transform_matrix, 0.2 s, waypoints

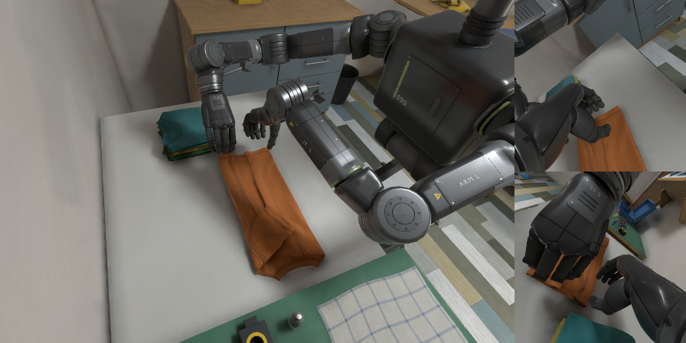R 555 -159 845, 0 10 -100, 5 99 10, 36, tips 15 21 124, 21 72 125, 4 72 125, -12 74 122, -28 75 110. L 441 -144 837, 0 7 -100, -5 100 7, 36, tips 15 -21 124, 21 -72 126, 4 -72 125, -13 -73 122, -28 -75 109. Base. Camera 714 350 1364, -30 -57 -77, -92 38 7
right matrix: -0.999 0.050 0.002 0.555 0.050 0.994 0.099 -0.159 0.003 0.099 -0.995 0.845; gripper: 0.036; thumb: 0.015 0.021 0.124; index: 0.021 0.072 0.125; middle: 0.004 0.072 0.125; ring: -0.012 0.074 0.122; little: -0.028 0.075 0.110
left matrix: -0.999 -0.052 -0.003 0.441 -0.052 0.996 0.071 -0.144 -0.001 0.071 -0.997 0.837; gripper: 0.036; thumb: 0.015 -0.021 0.124; index: 0.021 -0.072 0.126; middle: 0.004 -0.072 0.125; ring: -0.013 -0.073 0.122; little: -0.028 -0.075 0.109
base: 0.000 0.000 0.000

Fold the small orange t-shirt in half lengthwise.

right matrix: -1.000 0.015 0.002 0.556 0.015 0.994 0.107 -0.158 0.000 0.107 -0.994 0.831; gripper: 0.037; index: 0.021 0.073 0.125; ring: -0.013 0.074 0.122
left matrix: -1.000 0.001 0.000 0.442 0.001 0.997 0.072 -0.152 0.000 0.072 -0.997 0.827; gripper: 0.037; little: -0.028 -0.076 0.109
